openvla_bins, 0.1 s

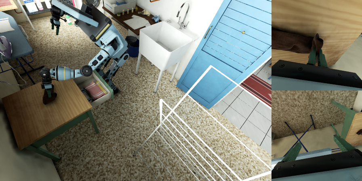R -841 -619 1389, -41 72 56, 63 67 -41, 110. L -747 42 1158, -13 89 45, 58 43 -69, 8. Base. Camera 1806, 10 -58 -81

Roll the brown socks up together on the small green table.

128 128 128 128 128 128 255 126 126 130 119 134 126 14 128 128 128
